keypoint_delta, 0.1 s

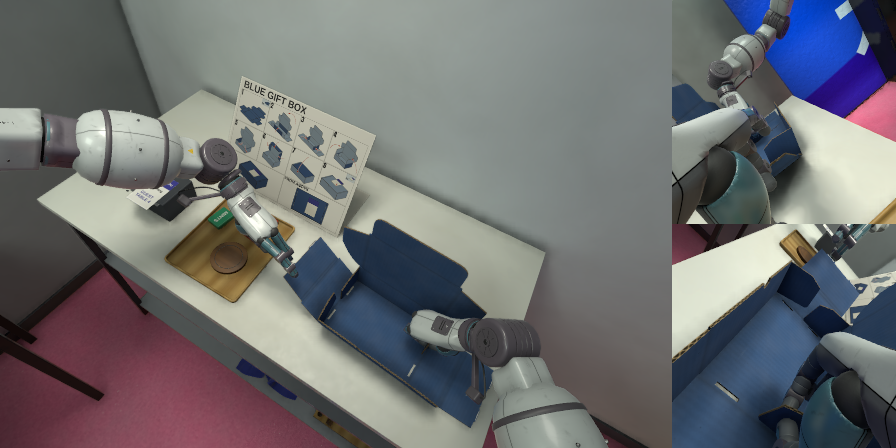R 267 857 310, 18 97 14, -81 7 58, 0, tips 24 44 132, 28 63 134, 8 56 74. L -108 789 486, 24 96 -15, -71 28 64, 76, tips 9 -28 152, 30 -160 130, 6 -90 155. Camera 883, 5 80 60, 100 -7 0

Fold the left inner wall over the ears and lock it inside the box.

R503523499496500497496500497t502513495i502490494m500500505 L501510502498501502503498496t500500500i500500500m500500500
